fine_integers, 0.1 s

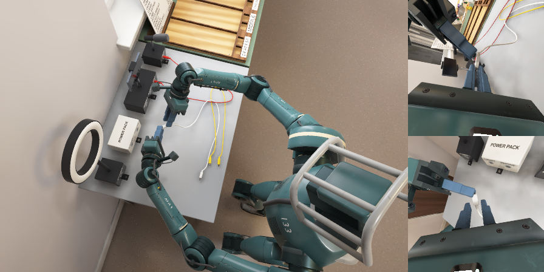R 562 -224 995, 20 57 -80, 57 -73 -38, 23. L 583 -186 979, 10 -94 -33, -23 30 -92, 7. Base. Camera 381 148 1985, 3 -33 -94, -97 -24 5
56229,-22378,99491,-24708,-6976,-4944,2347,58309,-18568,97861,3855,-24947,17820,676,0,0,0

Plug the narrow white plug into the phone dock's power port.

56488,-21615,98490,-24720,-6963,-4972,2347,58306,-18566,97867,3856,-24942,17824,5,-2,4,1
